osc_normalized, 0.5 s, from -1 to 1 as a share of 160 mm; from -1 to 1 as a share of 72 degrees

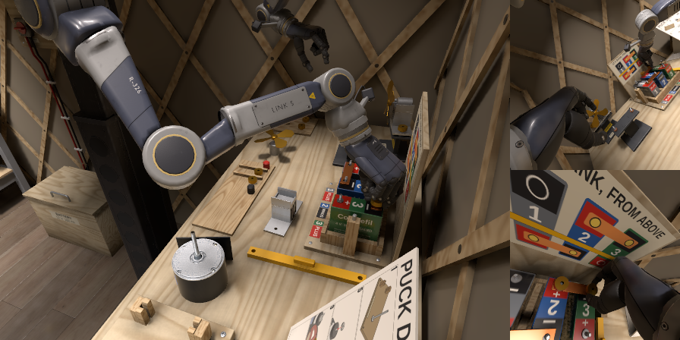R 591 -65 133, 1 1 -100, 95 -33 0, 9, tips 15 30 124, 15 64 125, 7 44 63, -10 41 57, -22 41 52. L 364 346 260, 48 -21 -85, -78 35 -52, 31, tips 15 -15 125, 15 -78 125, 6 -43 74, -10 -41 66, -22 -39 59. Base. Camera 579 -625 574, -34 75 -57, 92 38 -5

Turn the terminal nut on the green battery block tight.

[-0.011, -0.001, -0.002, 0.140, -0.174, -0.757, 1.00, 0.000, 0.000, 0.000, 0.000, 0.000, 0.000, 0.000, 0.000, 0.000, -0.001, 0.007, -0.007, 0.000, 0.000, 0.000, 0.000, 0.000, 0.000, 0.000, 0.000, 0.000, 0.37, 0.000, 0.000, 0.000, 0.000, 0.000, 0.000, 0.000, 0.000, 0.000, 0.000, 0.000, 0.000, 0.000, 0.000, 0.000, 0.000, 0.000, 0.000]
